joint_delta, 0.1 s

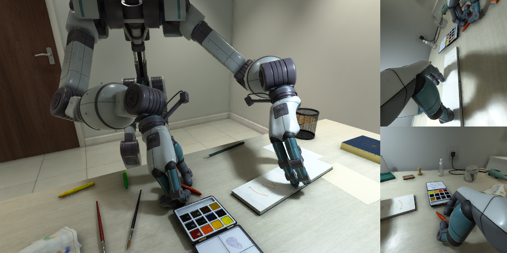R joints 69 9 -46 82 10 -65 73, 866 113 -1, 14 44 -89, 96 -29 1, 10, tips 25 36 133, 26 79 135, 8 54 93. L joints 62 41 -27 89 37 -56 -24, 870 387 31, 30 35 -89, -80 59 -4, 88, tips 20 -4 153, 30 -112 155, 6 -112 154. Torso joints 377. Camera 1277 52 323, -92 16 -36, 18 98 -3

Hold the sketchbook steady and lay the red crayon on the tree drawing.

R500499500496499502500496t499501500i500495500m500500500 L500498498493502504496501t504500500i501500500m500500500
